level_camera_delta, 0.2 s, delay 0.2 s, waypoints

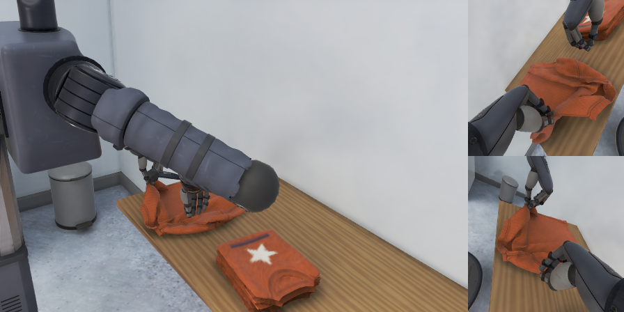R -92 673 1020, 0 100 0, -1 0 100, 0, tips 14 42 123, 22 54 126, 4 52 126, -13 54 122, -28 56 110. L -232 670 1192, 1 100 0, -99 1 -17, 0, tips 15 -38 126, 21 -51 126, 4 -47 125, -13 -47 121, -28 -49 109. Base. Camera 769, 2 43 90, 100 -6 0

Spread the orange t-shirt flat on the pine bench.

R490510530500473500537t500478501i500520500m500520500r500519500l501519499 L500500499500501500500t504463481i498521490m501508495r500500500l500500500 B500500500
